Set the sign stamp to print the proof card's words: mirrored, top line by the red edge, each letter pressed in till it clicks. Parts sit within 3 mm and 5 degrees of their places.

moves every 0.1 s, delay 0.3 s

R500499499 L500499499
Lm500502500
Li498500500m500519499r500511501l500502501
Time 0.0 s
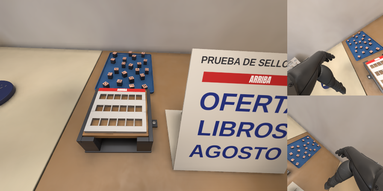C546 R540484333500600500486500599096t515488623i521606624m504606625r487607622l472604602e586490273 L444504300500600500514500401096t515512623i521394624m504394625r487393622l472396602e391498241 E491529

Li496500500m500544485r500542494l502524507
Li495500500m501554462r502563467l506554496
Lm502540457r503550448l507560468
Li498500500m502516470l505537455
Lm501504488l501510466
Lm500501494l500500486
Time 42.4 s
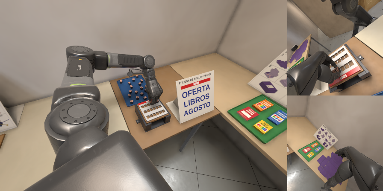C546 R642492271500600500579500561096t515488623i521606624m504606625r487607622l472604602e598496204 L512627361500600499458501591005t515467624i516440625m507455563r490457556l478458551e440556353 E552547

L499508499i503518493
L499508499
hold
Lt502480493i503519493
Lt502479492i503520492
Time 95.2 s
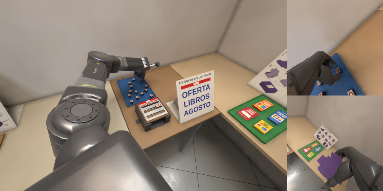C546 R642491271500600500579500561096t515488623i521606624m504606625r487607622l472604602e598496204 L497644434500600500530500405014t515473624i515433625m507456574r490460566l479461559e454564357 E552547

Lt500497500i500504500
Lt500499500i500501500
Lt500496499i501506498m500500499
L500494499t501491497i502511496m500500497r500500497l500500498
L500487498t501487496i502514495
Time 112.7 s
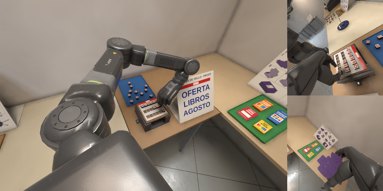C546 R641492271500600500579500561096t515488623i521606624m504606625r487607622l472604602e598496204 L526616353500600500579500561012t515472624i515434625m507456567r490458559l478459554e475552360 E552547

L487506538500448500500r500500502l500500501e473505498
L487524538500447500500m500500502l500500501e473510496
L487542537501448500500m500500502e477515497
L487555537501449500500m500500502e479518495
L488561532501455500500m500500502e488520497
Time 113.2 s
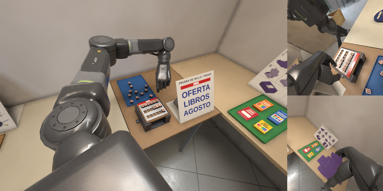C546 R641491271500600500579500561096t515488623i521606624m504606625r487607622l472604602e598496204 L520610372500600499502501600014t515473625i515433625m507456571r490460565l479461558e460550359 E552547

L491554525501465500500
L494541515501477500500
L498524506501489500500
L500510500
hold
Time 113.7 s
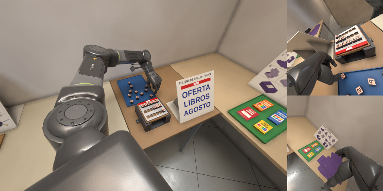C546 R642491271500600500579500561096t515488623i521606624m504606625r487607622l472604602e599496204 L515633389500600499432501573014t515473625i516433625m507457573r490460566l479461559e453559357 E552547

hold
hold
hold
hold
hold
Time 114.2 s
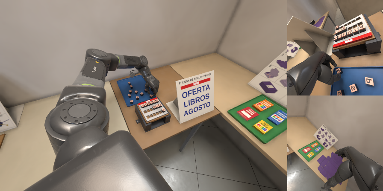C546 R642492271500600500579500561096t515488623i521606624m504606625r487607622l472604602e598496204 L514642392500600499422500562014t515473625i516433625m507457574r490460566l479461559e453562357 E552547

hold
L500501499501500500500
L500504499
L500506498
L500507498t500496499i500501500
L500505499t500494499i500504500
L500502499501499499500t500495500
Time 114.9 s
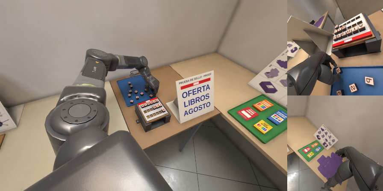C546 R642492271500600500579500561096t515488623i521606624m504606625r487607622l472604602e598496204 L514643392500600500422500562014t515473625i516433625m507457574r490460566l479461559e453562357 E552547

L500500499t500497500i500504500
L499499499500500500500t500497500i500504500
Lt500501500i500504500
L500498499t500498499i500502499
L500494499t501492498i501507498m500500498r500500498l500499499
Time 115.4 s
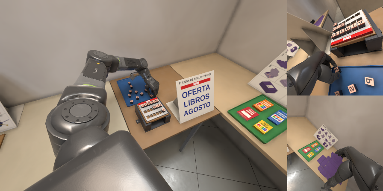C546 R642492271500600500579500561096t515488623i521606624m504606625r487607622l472604602e598496204 L514646392500600501421500562007t515468624i516436625m507457574r490460566l479461559e453563357 E552547

L500487498t501486495i502511496m500500497r500500497l501500497
L500472498t501486496i502512496m500500497r500500497l501499497
L500458496m500500497r500500497
L499449485500504500500i502512496m500500497r500500497l501499498
L498449470500510500500t501487496m500500497r500500497l500500498e474479494
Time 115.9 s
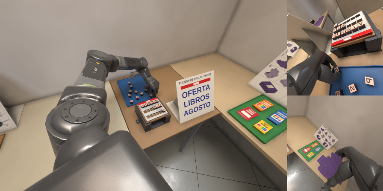C546 R642492271500600500579500561096t515488623i521606624m504606625r487607622l472604602e598496204 L514644392500600500422500562004t515467624i516439625m507456572r490460564l479461558e453562357 E552547

L497459454500515500500m500500497r500500497l500500498e475484493
L497474444499518500500e477490492
L497488440499520500500m500500497r500499497l500499498
L497498440499520500500
L497504444499518500500m500500497l500499498
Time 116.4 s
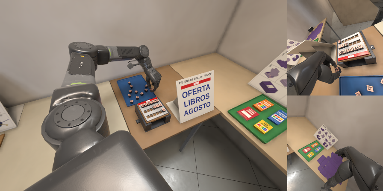C546 R642491271500600500579500561096t515488623i521606624m504606625r487607622l472604602e598496204 L513622382500600501429499571004t515466624i516439625m507456568r490460560l479460554e441553354 E552547

L497507453500515500500
L498506471500510500500m500499498r500499499l500499499
L499504486
L500502496499501500500
Lr499499499
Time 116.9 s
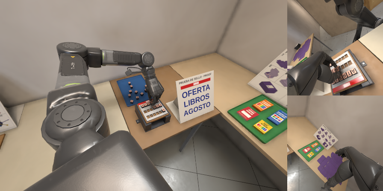C546 R642492271500600500579500561096t515488623i521606624m504606625r487607622l472604602e598496204 L512620356501600501453500588004t515466624i516439625m507456564r490459557l478459552e435553352 E552547

hold
hold
hold
hold
hold
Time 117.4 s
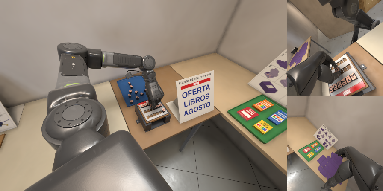C546 R642492271500600500579500561096t515488623i521606624m504606625r487607622l472604602e598496204 L512622351501600500459500591004t515466624i516439625m507455562r489457556l478458551e435553352 E552547

L500502499500498500500
L500505499500496500500
L500507499
L500506499
L500505499
L500504498
L500503498
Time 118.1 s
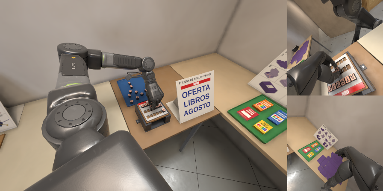C546 R642492271500600500579500561096t515488623i521606624m504606625r487607622l472604602e598496204 L512624351501600500456500590004t515466624i516439625m507455562r489457556l478458551e435553352 E552547

L500503499
L500502499
Lt502487496
hold
hold
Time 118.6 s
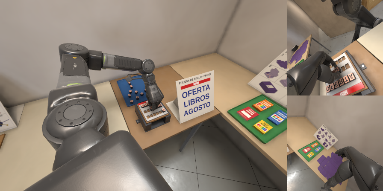C546 R642492271500600500579500561096t515488623i521606624m504606625r487607622l472604602e598496204 L512627351500600500456500590004t515466624i516439625m507455562r489457556l478458551e435554352 E552547

L500502499t503479492i503520492m500500501
L500506499t504472488i504527488
L500508498t504472488
L499509498t504472488i504528487
Li503526488m500500499
Lt502472488
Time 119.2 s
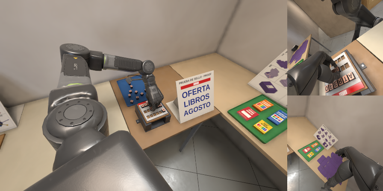C546 R642492271500600500579500561096t515488623i521606624m504606625r487607622l472604602e599496204 L512629351501600500456500590004t516466624i517439625m507455563r489457556l478458551e436554352 E552547

Lt502475490i503523490
Lt502476491i503521491
L499508499500500501500i502522491
L499506498t500487496i500511496
L499503498t499500500i501500500
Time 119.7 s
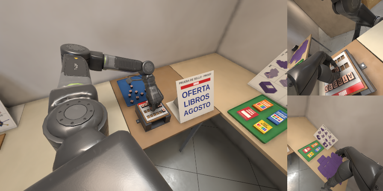C546 R642492271500600500579500561096t515488623i521606624m504606625r487607622l472604602e599496205 L512629352501600500456500590004t516466624i518440625m507455562r489457556l478458551e436554353 E552547

L500500499t501501500i501499500
L500499499t501501500i501499500
L500498499t500501500i500498500
Lt500502500
L499494498
